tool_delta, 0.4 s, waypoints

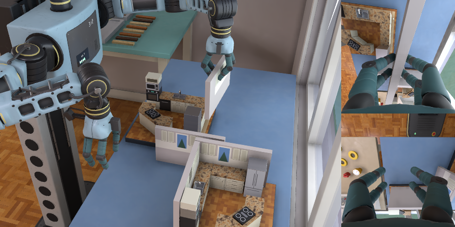R -175 667 741, 0 100 0, 26 0 96, 50, tips 19 -33 131, 19 33 131, -19 33 131, -19 -33 131. L 150 621 1076, 1 100 -1, 98 -1 -18, 10, tips 18 15 130, 19 -11 131, -19 -19 130, -19 7 131. Base. Camera 894, 0 59 81, 100 0 0

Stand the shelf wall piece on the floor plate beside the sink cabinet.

R500501500499499500501t500500500r500500500 L559442458501501558490t500480491i500532479m500532483r500470478 B501500500
